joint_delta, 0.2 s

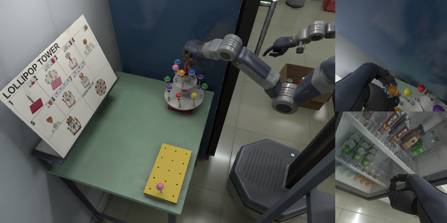R joints -30 -53 25 126 -5 -44 22, 261 -311 855, -2 -21 -98, 100 -7 0, 0, tips 33 78 95, 29 110 122, 6 40 64, -10 37 59, -22 38 55. L joints -26 27 29 98 8 -68 -33, 595 124 1022, 37 0 -93, -84 41 -34, 17, tips 15 -30 124, 24 -63 126, 6 -61 126, -10 -43 56, -22 -42 51. Torso joints 660. Base. Camera 303 864 1652, 30 -55 -78, -89 -46 -1

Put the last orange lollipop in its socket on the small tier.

Rt500500500i499499500m500500500r500500500l500500500 L501502500499500500499504t500502500i500497500m500496500r500500500l501500500 B500500500
